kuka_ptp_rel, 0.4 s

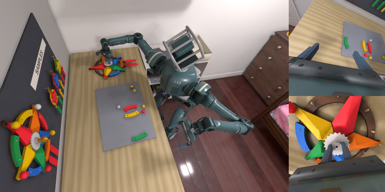R joints 78 110 -76 92 -86 94 -25, 242 -637 62, -1 0 -100, 12 -99 -1, 29. L joints 113 93 -86 128 -76 61 -169, 413 294 213, 63 -45 -64, -49 -86 13, 110. Torso joints 254. Base. Camera 807 395 1077, -43 -40 -81, -73 68 5

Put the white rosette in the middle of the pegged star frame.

R: PTP_REL {A1 -0.33, A2 0.21, A3 -1.15, A4 0.35, A5 0.13, A6 -1.48, A7 0.73}
R: GRIP(24.9)
